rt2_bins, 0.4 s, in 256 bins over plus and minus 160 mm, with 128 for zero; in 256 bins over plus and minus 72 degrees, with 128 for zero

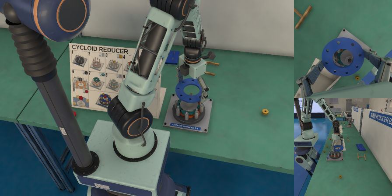R 386 -136 111, 1 0 -100, -65 -76 -1, 135. Base. Camera -479 -244 1024, 64 23 -74, 25 -96 -8

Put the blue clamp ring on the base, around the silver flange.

0 104 130 117 128 128 123 23 128 128 128
